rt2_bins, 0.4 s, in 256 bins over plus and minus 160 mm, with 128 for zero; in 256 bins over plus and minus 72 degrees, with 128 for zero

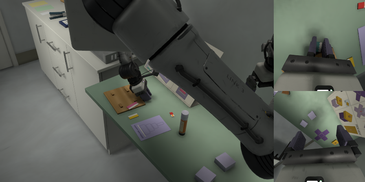R 445 -11 342, 3 15 -99, 99 16 5, 94. L 87 343 20, 51 -2 -86, -4 -100 0, 19. Base. Camera 82 -643 825, -4 79 -62, 100 5 0

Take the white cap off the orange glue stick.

0 128 128 128 128 128 128 0 128 128 141 128 128 129 219 128 128 128
